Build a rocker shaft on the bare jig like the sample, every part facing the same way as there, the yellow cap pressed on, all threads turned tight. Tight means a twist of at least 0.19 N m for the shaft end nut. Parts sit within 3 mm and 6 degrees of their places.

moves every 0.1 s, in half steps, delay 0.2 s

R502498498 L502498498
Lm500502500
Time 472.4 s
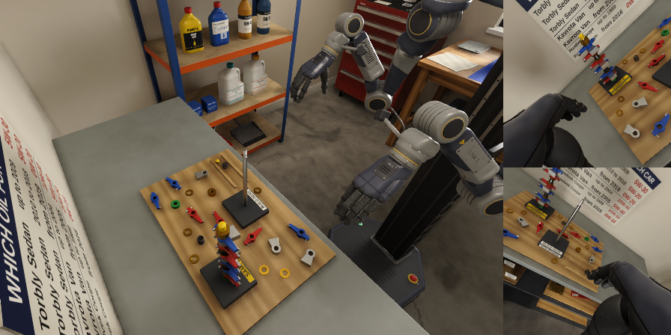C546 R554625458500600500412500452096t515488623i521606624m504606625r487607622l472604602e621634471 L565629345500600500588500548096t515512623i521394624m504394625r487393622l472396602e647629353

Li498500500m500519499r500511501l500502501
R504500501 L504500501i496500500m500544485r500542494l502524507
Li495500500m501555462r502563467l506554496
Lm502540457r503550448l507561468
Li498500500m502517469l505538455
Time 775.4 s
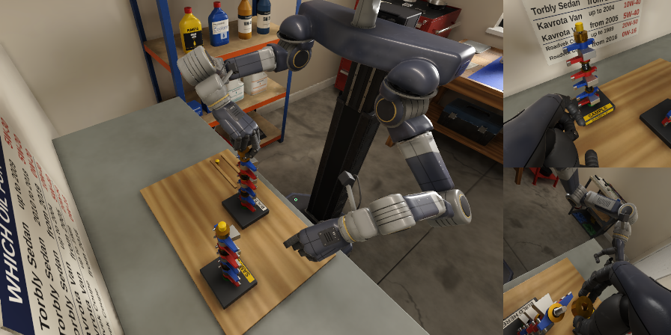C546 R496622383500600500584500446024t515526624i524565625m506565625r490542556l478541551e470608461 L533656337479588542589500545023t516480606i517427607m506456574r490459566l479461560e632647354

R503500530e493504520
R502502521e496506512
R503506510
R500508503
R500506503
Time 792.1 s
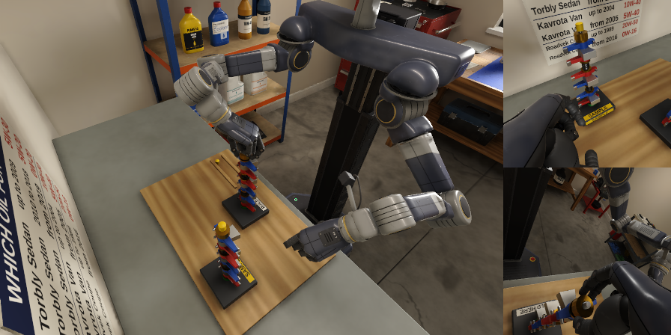C546 R497631389500600500599500489028t515525625i524569626m507568625r490540566l478539559e470603460 L533656337479588542589500545023t516480606i517427607m506456574r490459566l479461560e632648354

Rt501509498i499498499m500498499r500500499l501500499
Rt501514497i499496498m499497498r500500497l501500497
R499498504498514499500t501514497i499494498m499495498e494498515
R500498503499554502500i499493498m500494498r500500497l501500497
R502498504499590502500t502512497m500494498r500500497l501500497e474506585
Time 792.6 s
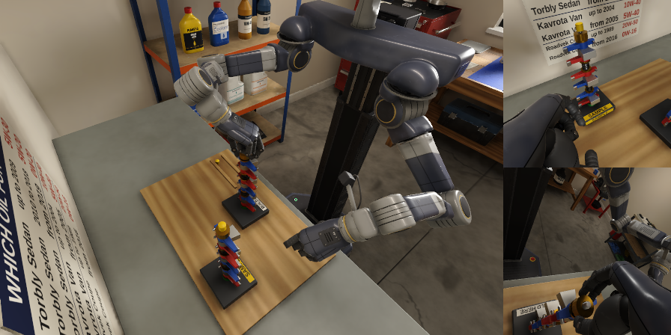C546 R497631389500600500599500488025t515527624i524567626m506567625r490540564l479539557e470603461 L533656337479588542589500545023t516480606i517427607m506456574r490459566l479461560e632647354

R502498504498606499500
R500498503498606499500r499500497l500500498e484484583
R500498503500602500500
R502498501500596500500r500501497l500501498
R502498501498594499500e503438530
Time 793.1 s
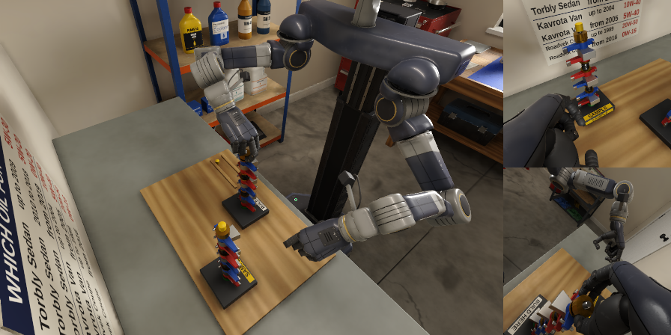C546 R497631389499600500556501417024t515528624i525567626m506567625r490540560l479539554e464600483 L533657337479588542589500545023t516480606i517427607m506456574r490459566l479461560e632647354

R502498501498592499500
R502498501500592500500r499501498l500501499e508448479
R502498501500596500500e505490446
R502498501498600499500
R500498500498606499500r500502499l500501499
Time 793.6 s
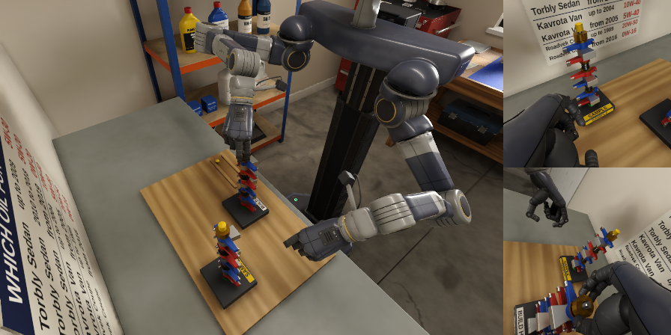C546 R497631389499600501481501402024t515527624i524567625m506566625r490541557l479540552e465587485 L533656337479588542589500545023t516480606i517427607m506456574r490459566l479461560e632647354

R500498500500592500500
R500496500502550501500
R499496502502516501500
hold
hold
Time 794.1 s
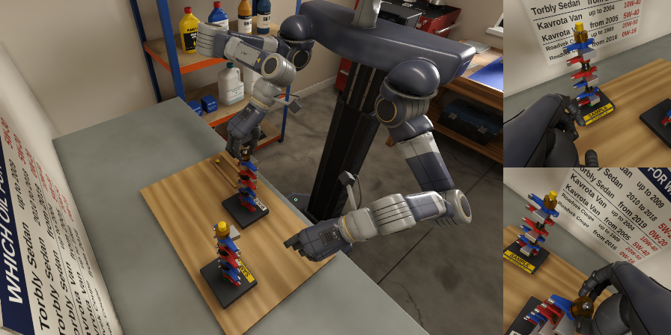C546 R497631389500600500417500444024t514526624i524566625m506566625r490543556l478542550e470582466 L533656337479588542589500545023t516480606i517427607m506456574r490459566l479461560e632647354

R499498502500506500500t502508498i499496499m500497499
R499498502500504500500t500501500i500499500m500499500
R500500503501462498500t500499500i500501500m500501500e488512533
R500500503501416498500t500498500i500503500m500503500
R499500504501400498500t500497500i500505500m500504500e471546586
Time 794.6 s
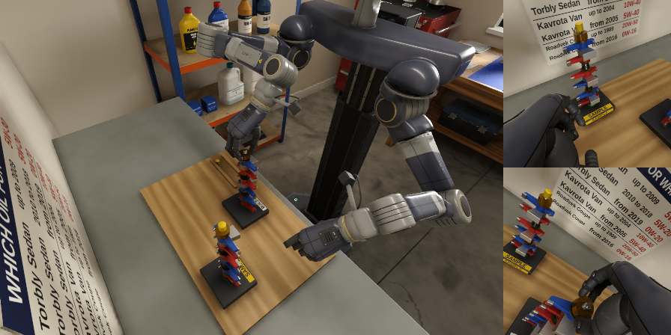C546 R497631389500600500418500443026t514525625i524566625m506566625r490543556l478542550e469583468 L533656337479588542589500545023t516480606i517427607m506456574r490459566l479461560e632647354

R499498504498402499500t500496500i500506500m500505500r500499501l500499501e482538574
R502498504498404499500r500499502l501497503
R503498502498406499500r500498506l500499504
R502500501498408499500t501500500r500499504l500499503e495560504 Le498500499
R499500502500406500500i499500500l500500505
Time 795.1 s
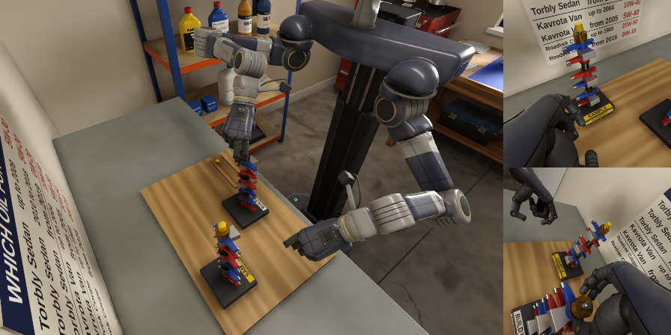C546 R497631389500600501494501400037t514520625i524573625m506572625r490542557l479540552e464596485 L533656337479588542589500545023t516480606i517427607m506456574r490459566l479461560e632647354

R500500503500402500500r500498503
R503500502500396500500r500498503l501500504e509532437
R502500501500392500500r500499503e514506424
R502500501499390502500r500500502e520486415
R500498503497396500500
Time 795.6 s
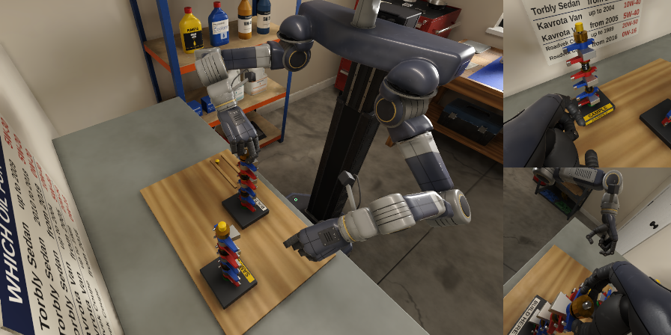C546 R497631389500600501576500435037t515521625i523573625m506573625r490539564l479539559e466606472 L533656337479588542589500545023t516480606i517427607m506456574r490459566l479461560e632647354

R500498503498436499500r500501501
R500498503500478500500r500501501
hold
hold
hold
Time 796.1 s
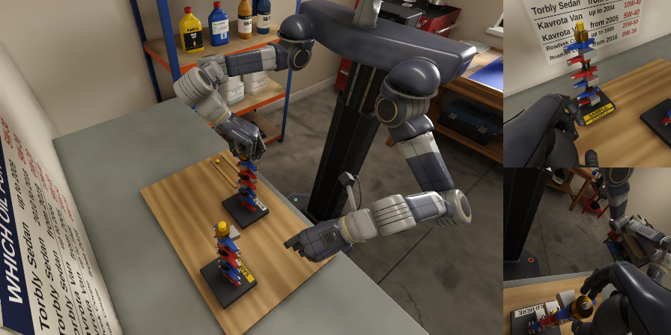C546 R497631389501600500599499489037t515521625i523573625m506573625r490540565l479539559e470604460 L533657337479588542589500545023t516480606i517427607m506456574r490459566l479461560e632647355

hold
Rt500506500i500495500m500495500
hold
Rt500506500i500495500m500495500
Rt500501500i500495500m500495500
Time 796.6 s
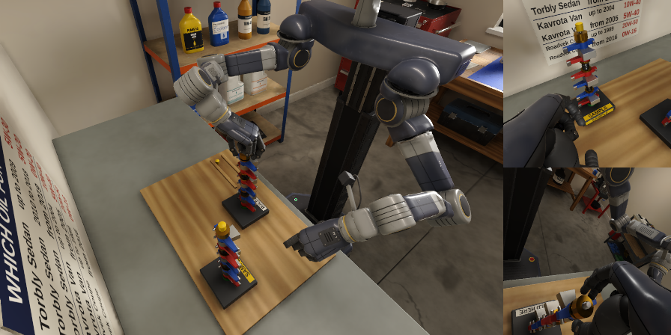C546 R497631389500600500599500489032t515523625i523570625m506570625r490540566l479539559e470603460 L533656337479588542589500545023t516480606i517427607m506456574r490459566l479461560e632647355

Ri500499500m500498500
Rt501506498i500498499m500498499
Rt501512497i500497499m500497498r500500498l500500498
Rt501514497i499495499m500495498r500500497
R502500504500524500500l501500497
R502500504499566502500i499494498r500500497e478502561
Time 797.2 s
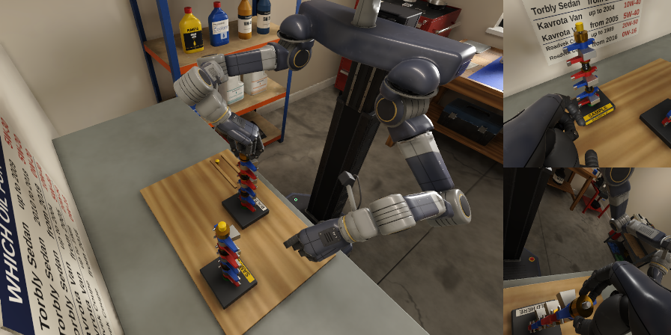C546 R497631389500600500599500489026t515526624i524568625m506567625r490540565l479540558e470603460 L533656337479588542589500545023t516480606i517427607m506456574r490459566l479461560e632647355

R502498504499598502500t502512497r500500497l501501498
R502498504500608500500r500500497l500500498
R500498503498604499500e486480577
R500498503498600499500i499495499r500500497l500500498
R502498501498596499500
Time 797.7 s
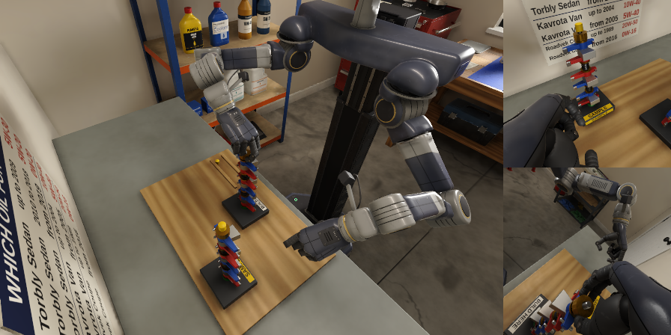C546 R497631389499600501566501425025t514527624i524567625m506567625r490540560l479540555e465604476 L533656337479588542589500545023t516480606i517427607m506456574r490459566l479461560e632647354

R502498501500592500500e503436522
R502498501500590500500r499501498l500501498
R502500501500594500500e507462470
R502498501498598499500e508492439
R502498501498602499500t503512497r500502499l500501499
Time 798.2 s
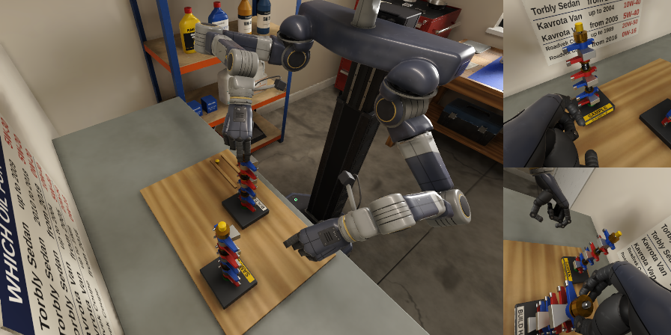C546 R497631389499600501485501401025t514527624i524567625m506567625r490540557l479541552e465589486 L533656337479588542589500545023t516480606i517427607m506456574r490459566l479461560e632647354

R500498500500606500500
R500498500500580500500
R500498500500538500500
hold
hold
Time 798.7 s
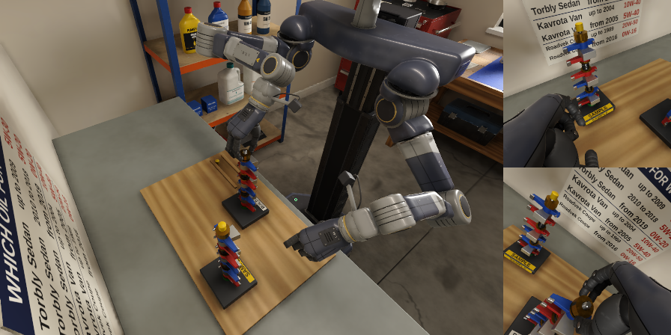C546 R497631389500600500418500443025t514526624i523567625m506566625r490542556l478542551e470583468 L533656337479588542589500545023t516480606i517427607m506456574r490459566l479461560e632647354

R500498500502502501500t503512497r500501500
R500498500502506501500t501506499i500498500m500498499
R500500500501502498500t499500500i500501500m500501500r500499500
R502500501501462498500t500499500i500502500m500502500r500499500e485510537
R500500503501418498500t501498500i500503500m500503500
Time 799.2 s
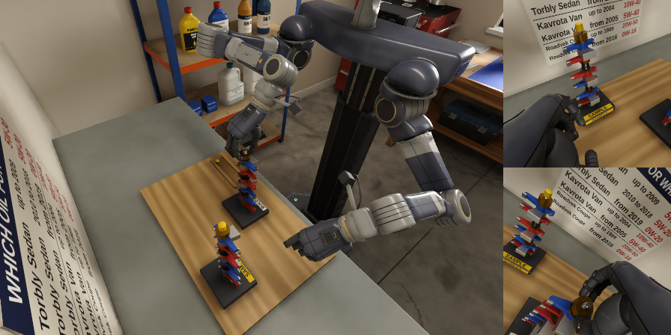C546 R497631389499600500416499446026t514525624i523567625m506566625r490543556l478542551e471583465 L533656337479588542589500545023t516480606i517427607m506456574r490459566l479461560e632647354

R498500506501400498500t501497500i500504500m500504500e472542589
R498500506500400497500t500496500m500504500e481544576
R502498504498404499500t500497500r500500502l500499501
R502498501498406499500t500499500i500501500r500499504l500498504e491560528
R500498500498406499500t501500500i500501500m500501500r500497504l501497504
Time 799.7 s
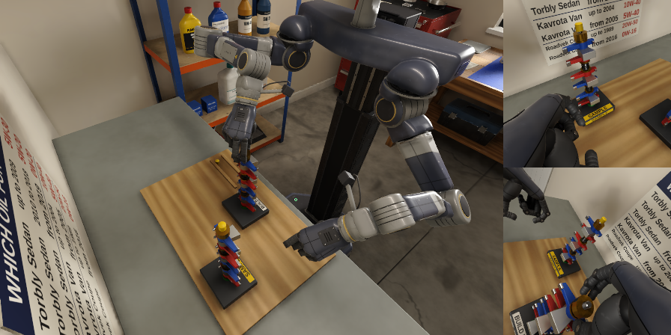C546 R497631389500600501476501403036t514521625i523571625m506572625r490542556l478542551e465590481 L533656337479588542589500545023t516480606i517427607m506456574r490459566l479461560e632647354

R499500502498406499500r500499506l501499505
R500500503500404500500i500501500
R502500504500396500500l500500503e509528437
R503500502500390500500r500500502e514506424
R502500501499390502500r500500502l500500502e520484413
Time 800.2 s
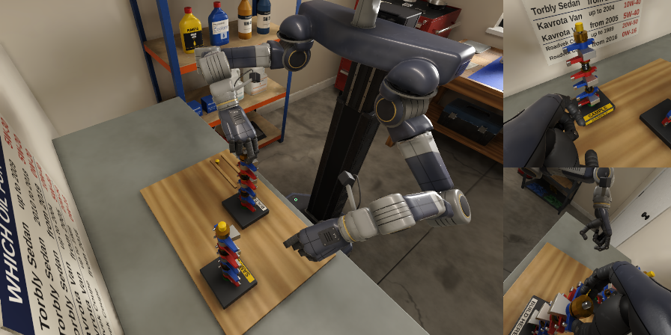C546 R497631389500600501569500427037t515520625i523573625m506573625r490540564l479539557e465606477 L533656337479588542589500545023t516480606i517427607m506456574r490459566l479461560e632647355

R502498501499398502500r500500502
R500496503498436499500
R500498503500476500500
hold
hold
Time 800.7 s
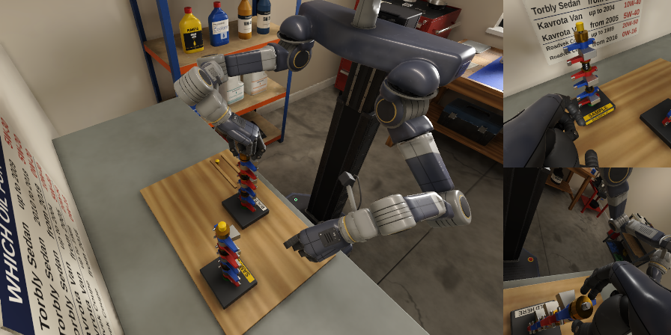C546 R497631389501600500599499489037t515520625i523573625m506573625r490540566l478539559e470604461 L533657337479588542589500545023t516480606i517427607m506456574r490459566l479461560e632647354

hold
hold
Rt500506500i500496500m500495500
hold
Rt500505500i500496500m500495500
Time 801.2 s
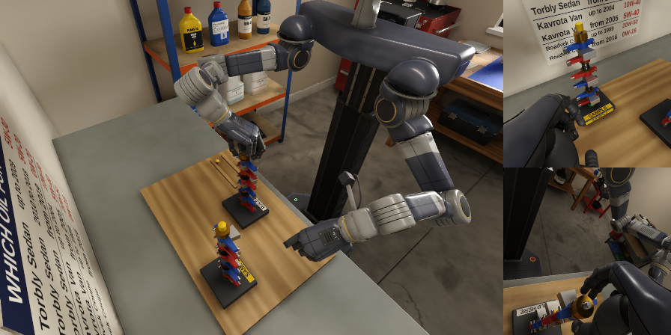C546 R497631389500600500599500490035t515522625i523572625m506572625r490540566l478539559e470603460 L533656337479588542589500545023t516480606i517427607m506456574r490459566l479461560e632647354

Rt500505500i500496500m500495500
Rt500500499i500496500m500495500
Rt500501500i501500500m500499500
Rt501506499i500499500m500498499
Rt501512498i499497499m500497498r500500497l501500498
Rt501510498
Rt501510498i499496499m500495499r500500497l501500497
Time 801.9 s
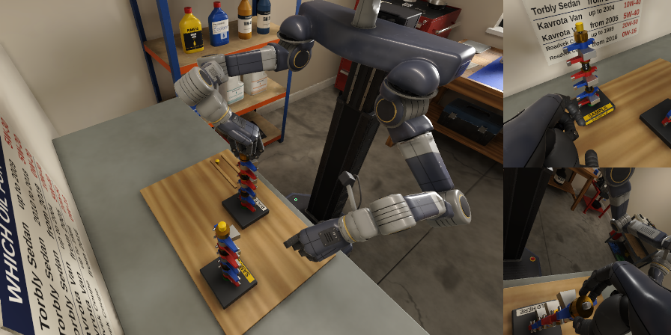C546 R497631389500600500599500489026t515526625i524568625m506567625r490540565l479539559e470603460 L533656337479588542589500545023t516480606i517427607m506456574r490459566l479461560e632647354

R502498504500524500500r500500497
R502500504500568500500m500495498l500500498e478508563
R502500504499598502500i500496499r500500497l500500498
R502498504499608502500r500500497l500501498e479494589
R500498503498606499500t501511497i500495499m500495498l500501498
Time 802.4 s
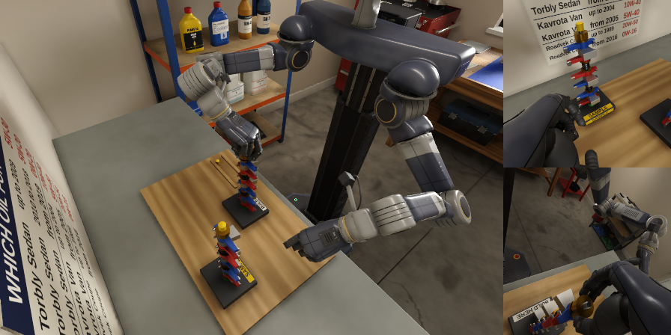C546 R497631389499600501590501457025t515527625i523567625m506566625r490540561l479539556e468604466 L533657337479588542589500545023t516480606i517427607m506456574r490459566l479461560e632647354

R500498503498600499500t502513497i499495499m500494498r500501497l500501498e492464564
R502498501498594499500l500501498
R502498501498592499500l500501498e504432525
R502498501500592500500r499501499
R502500501500594500500e507462470
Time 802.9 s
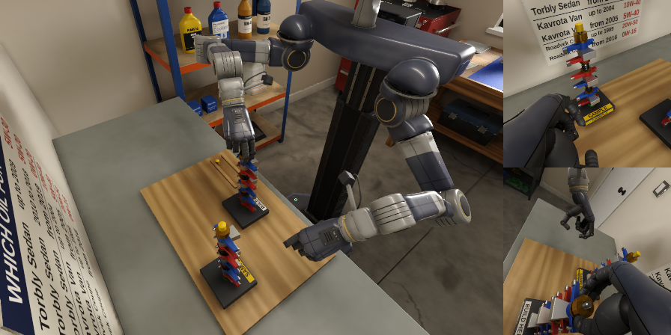C546 R497631389500600500510500401024t514527625i524567625m506566625r491541557l478541552e464593486 L533656337479588542589500545023t516480606i517427607m506456574r490459566l479461560e632647355

R502498501500596500500e506498438
R500498500500602500500t503512497r500502499
R500500500500606500500
R502498501499580502500
R502498501499538502500
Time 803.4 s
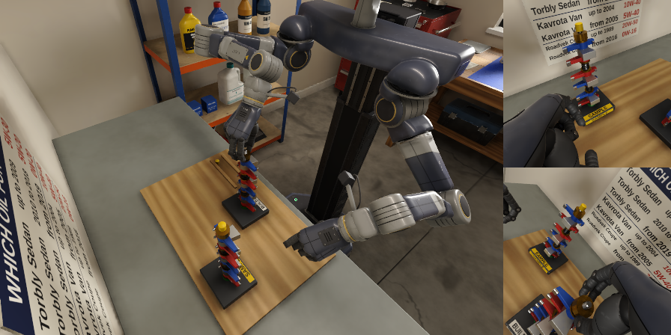C546 R497631389500600500434501425025t514527625i524567625m506566625r490543556l478542551e467587475 L533656337479588542589500545023t516480606i517427607m506456574r490459566l479461560e632647354

R499498502
R499498502501502498500
hold
hold
R499498502501506498500t502511498i499496499m500496499
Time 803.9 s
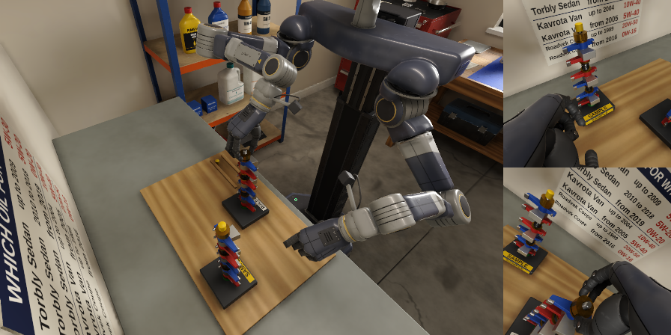C546 R497631389500600499417500445025t514527625i524567625m506566625r490543556l478541551e470583466 L533656337479588542589500545023t516480606i517427607m506456574r490459566l479461560e632647354

R500500503501504498500t501504499i500499499m500498499e502494497
R502500501501462498500t500499500i500501500m500501500e488504536
R500500503501416498500t500498500i500502500m500502500
R499500504500400500500t500497500i500504501m500503500e471548586
R499498504500402500500t500496500i500505500m500504500e480542575
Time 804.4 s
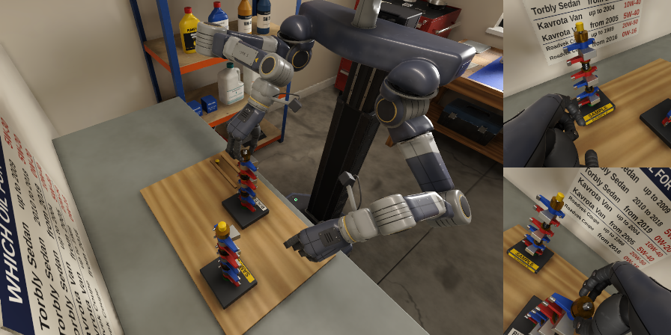C546 R497631389500600501428501430028t515525625i524567625m506568625r490543556l478541551e469583469 L533657337479588542589500545023t516480606i517427607m506456574r490459566l479461560e632647354

R500498503498404499500t500496500m500504500r500499502l500499503
R502498501498406499500m500503500r500498506e491560533
R500500503498406499500t500499500r500498504l501497504
R500500503500406500500r500497504l501499504
R500500503500404500500r500498504l500500503
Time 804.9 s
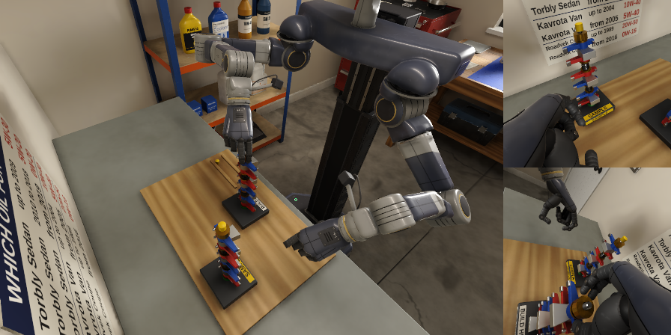C546 R497631389500600501511501401037t514520625i524572625m506572625r490542560l478540554e464596485 L533656337479588542589500545023t516480606i517427607m506456574r490459566l479461560e632647354

R502500501500396500500l500500503e508528442
R502500501499392502500t501501500e514504421
R502498501499390502500r500500502e521488411
R503498502498396499500r500501501l501500501
R502498504498434499500r500501501
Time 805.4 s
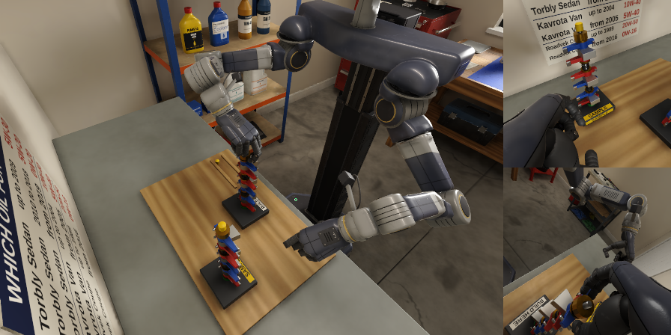C546 R497631389500600500588501452037t515520625i524572625m506573625r490539564l478539558e466606473 L533656337479588542589500545023t516480606i517427607m506456574r490459566l479461560e632647354

Rr500501501l500500501e507492480
hold
hold
hold
hold
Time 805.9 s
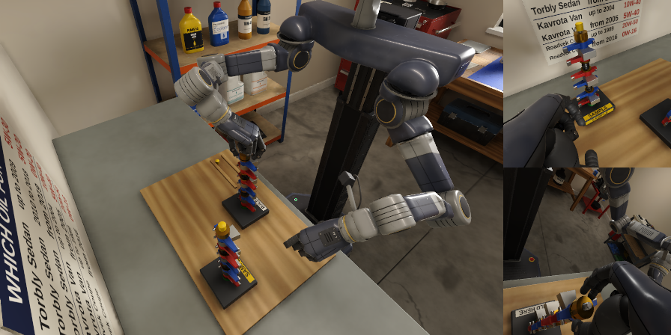C546 R497631389500600500599500489037t515521625i524572625m506573625r490540566l478539560e470603461 L533656337479588542589500545023t516480606i517427607m506456574r490459566l479461560e632648354

Rt500506500i500496500m500495500
hold
R500500503t500506500i500496500m500495500
Rt500501499i500496500m500495500
Ri500496500m500495500
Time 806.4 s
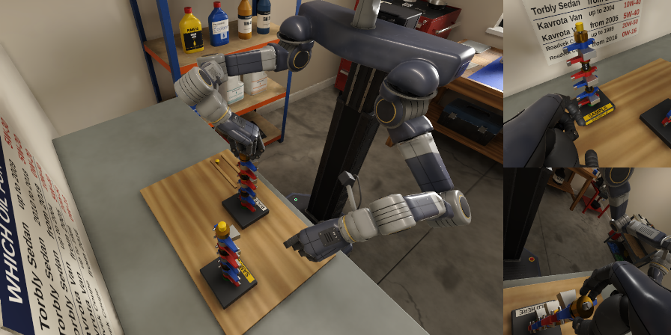C546 R497631389500600500599500489029t515525625i524569625m506568625r490540566l478539560e470603461 L533656337479588542589500545023t516480606i517427607m506456574r490459566l479461560e632647354

Rt500504499i499500500m500499499
Rt500509499i499499500m500498499r500500499l501500499
Rt501514497i499498499m500497498r500500497l501500497
R500498503500524500500t501514497i500496499m500495498
R502498504502566501500i500495499m500494498r500500497l501500497e480508557
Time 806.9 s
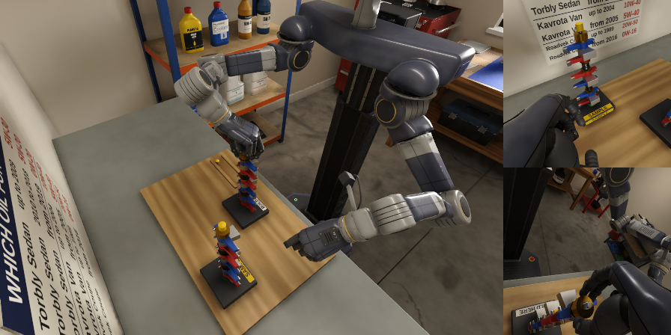C546 R497631389500600500599500489026t515526625i523568625m506567625r490540565l479539559e470603460 L533656337479588542589500545023t516480606i517427607m506456574r490459566l479461560e632648354

R502498504500598500500r500500497l501500497
R502498504499608502500r500500497e479494592 Le496500499
R502498504499604502500r500500497l500500498
R502498501498598499500r500500497l500500498e492462564
R502498501498596499500
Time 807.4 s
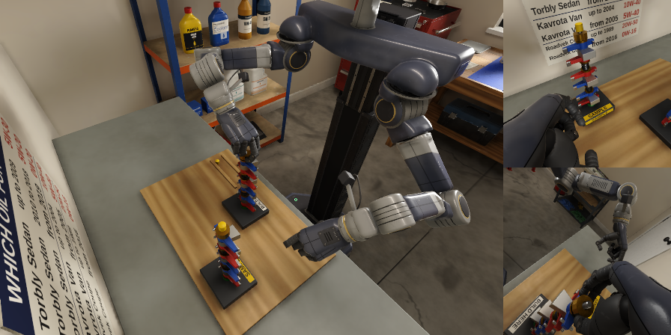C546 R497631389499600501566501425025t514527624i524567625m506567625r491540561l480539555e465604476 L533656337479588542589500545023t516480606i517427607m506456574r490459566l479461560e631648354

R502498501500594500500
R502498501500592500500t503512497r499501498l500501499
R502500501500592500500e507462470
R502500501498596499500e508494439
R502498501498602499500r500502499l500501499
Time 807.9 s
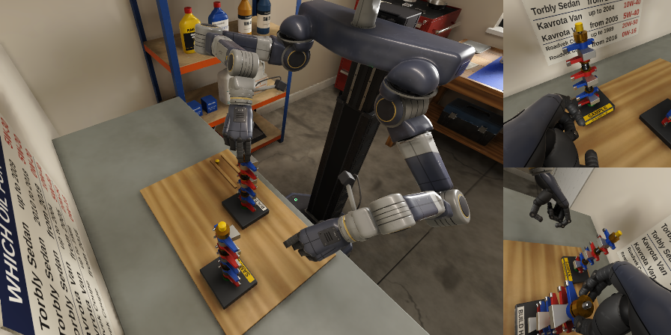C546 R497631389499600501485501401025t515527624i524567625m506567625r490540557l479540552e465589486 L533656337479588542589500545023t516480606i517427607m506456574r490459566l479461560e631648355

R502498501500606500500
R500498500502582501500
R500498500500538500500
R500498503500510500500
R500498503
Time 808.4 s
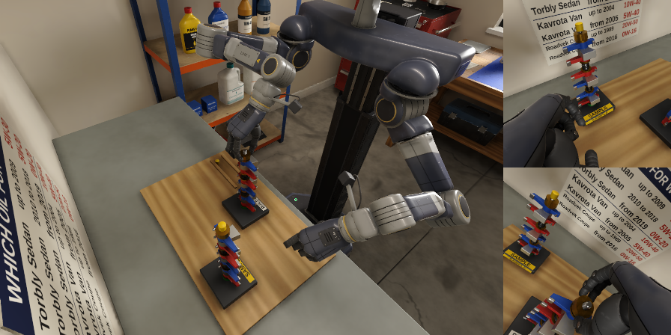C546 R497631389500600500418500443025t514526624i524567625m506566625r490542556l478541551e470584467 L533656337479588542589500545023t516480606i517427607m506456574r490459566l479461560e631648354

Rr500501499l500501500
R500498500501504498500t501506499i500498499m500498499
R500500500501510498500t499500500i500501500m500501500r500499500l500499500e504494491
R500500500501480498500t500499500i500502500m500502500r500499500l500499500
R502500501501430498500t501498500i500503500m500503500e475526564
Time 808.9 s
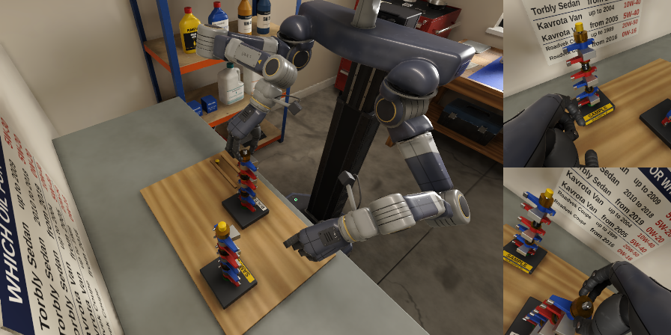C546 R497631389500600500416500446026t514526625i524567625m506566625r490543556l478542551e470583465 L533656337479588542589500545023t516480606i517427607m506456574r490459566l479461560e631648354

R499500504500404500500t501497500i500504500m500504500
R498500506498400499500t501496500i500504500m500505500r500499502l501500501e478538583
R501500506498404499500m500503500r500499506l501499503
R500498503498406499500t500499500r500499505l501499506
R502498501498406499500e494560515 Le498502499
